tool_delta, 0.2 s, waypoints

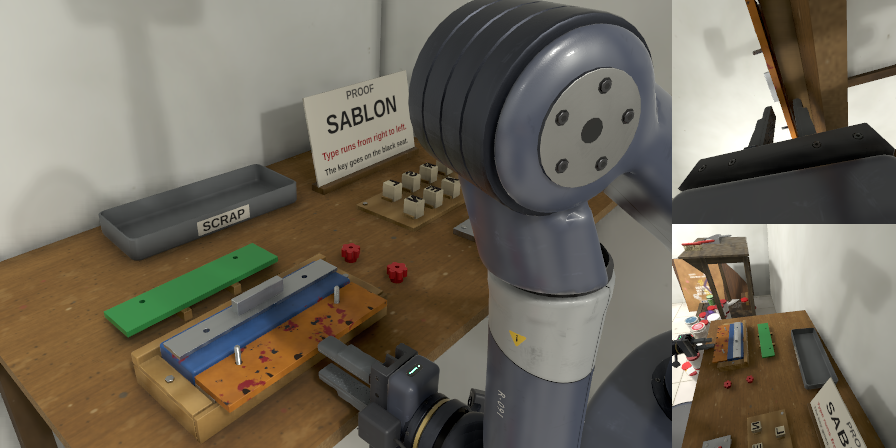R -6 416 468, -71 0 70, 1 100 1, 28. Base. Camera 455, 0 47 88, 100 1 0

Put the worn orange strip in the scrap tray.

R501500522500500500496 B500500500
